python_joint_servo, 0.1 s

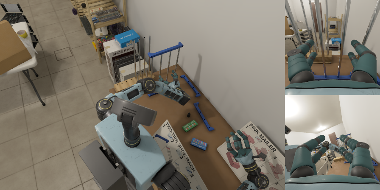R joints 4 45 10 98 -20 75 -147, 444 -267 406, 16 88 46, 94 1 -34, 34, tips 19 -25 131, 19 25 131, -19 25 131, -19 -25 132. L joints 86 6 -134 53 -137 109 40, 611 316 213, 26 97 0, 97 -26 0, 90, tips 19 53 131, 19 -53 131, -19 -53 131, -19 52 131. Torso joints 718. Base. Camera -133 -288 1273, 38 45 -81, 75 -66 -1
right.servo_j([0.064, 0.790, 0.171, 1.719, -0.348, 1.300, -2.566])
right.gripper.move(0.034)
right.move_thumb(0.019, -0.025, 0.131)
right.move_index(0.019, 0.025, 0.131)
right.move_middle(-0.019, 0.025, 0.131)
right.move_ring(-0.019, -0.025, 0.132)
left.servo_j([1.498, 0.104, -2.338, 0.924, -2.398, 1.909, 0.697])
left.gripper.move(0.090)
left.move_thumb(0.019, 0.053, 0.131)
left.move_index(0.019, -0.053, 0.131)
left.move_middle(-0.019, -0.053, 0.131)
left.move_ring(-0.019, 0.052, 0.131)
torso.move(0.718)
base.move(0.000, 0.000, 0.000)

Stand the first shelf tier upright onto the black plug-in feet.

right.move_thumb(0.019, -0.026, 0.131)
right.move_index(0.019, 0.026, 0.131)
left.servo_j([1.508, 0.158, -2.356, 0.923, -2.415, 1.852, 0.690])
left.move_index(0.019, -0.054, 0.131)
left.move_ring(-0.019, 0.053, 0.131)
